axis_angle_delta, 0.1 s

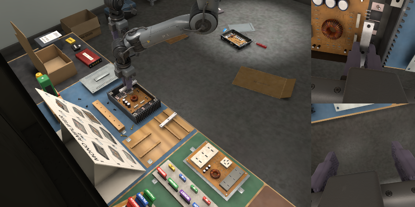R 109 -220 172, 0 0 -100, 0 -100 0, 94. L 227 -40 68, 0 0 -100, 1 -100 0, 13. Base. Camera 645 706 868, -40 -53 -75, -74 66 -7

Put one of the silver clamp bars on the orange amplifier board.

right position: 0.0 0.0 0.0
left position: 1.4 -0.9 -0.6; rotation: 0.69 -0.15 -0.71 0.7; gripper: 0.9
